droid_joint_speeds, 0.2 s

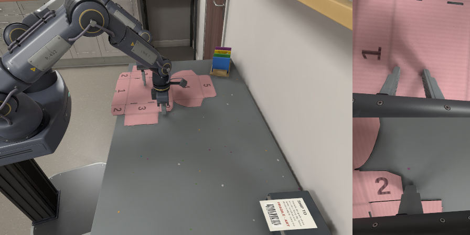R joints -15 65 -8 78 -18 43 38, 551 -90 18, 0 0 -100, -24 -97 0, 0. L joints 17 62 18 78 -23 49 -94, 542 156 17, -8 -34 -94, -97 23 0, 40. Torso joints 576. Base. Camera 397 -810 629, 21 72 -66, 95 -30 -3

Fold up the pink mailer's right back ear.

[0.00, 0.02, -0.01, 0.01, 0.00, -0.03, 0.01, 1.00, 0.01, -0.03, 0.00, 0.06, 0.00, -0.03, 0.01, 0.63, -0.001, 0.000, 0.000, 0.00]
